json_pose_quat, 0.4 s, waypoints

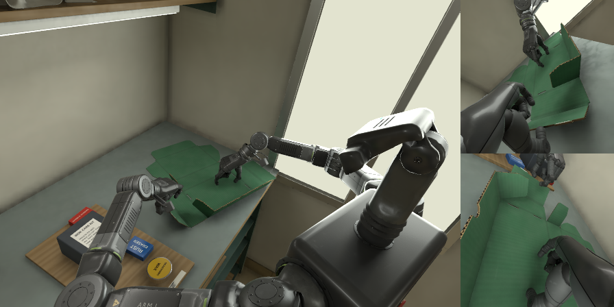R 558 -144 863, 2 3 -100, 35 94 3, 41, tips 11 10 119, 15 88 123, 7 44 74, -10 41 66, -22 39 60. L 531 128 903, 11 -15 -98, -36 91 -18, 26, tips 17 -19 106, 16 -77 107, 6 -44 74, -10 -40 66, -22 -39 60. Base. Camera -60 447 1621, 59 -56 -58, -60 -79 14
{"right": {"position": [0.558, -0.144, 0.863], "rotation": [0.009, 0.176, 0.984, 0.015], "gripper": 0.041, "thumb": [0.011, 0.010, 0.119], "index": [0.015, 0.088, 0.123], "middle": [0.007, 0.044, 0.074], "ring": [-0.010, 0.041, 0.066], "little": [-0.022, 0.039, 0.060]}, "left": {"position": [0.531, 0.128, 0.903], "rotation": [0.038, -0.188, 0.978, -0.085], "gripper": 0.026, "thumb": [0.017, -0.019, 0.106], "index": [0.016, -0.077, 0.107], "middle": [0.006, -0.044, 0.074], "ring": [-0.010, -0.040, 0.066], "little": [-0.022, -0.039, 0.060]}, "base": [0.000, 0.000, 0.000]}

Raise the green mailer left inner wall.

{"right": {"position": [0.555, -0.147, 0.849], "rotation": [0.001, 0.173, 0.985, 0.000], "gripper": 0.044, "thumb": [0.011, 0.009, 0.120], "index": [0.016, 0.094, 0.123], "little": [-0.021, 0.039, 0.059]}, "left": {"position": [0.530, 0.123, 0.909], "rotation": [0.039, -0.188, 0.978, -0.075], "thumb": [0.018, -0.018, 0.105], "index": [0.016, -0.076, 0.107], "little": [-0.021, -0.039, 0.060]}, "base": [0.000, 0.000, -0.001]}
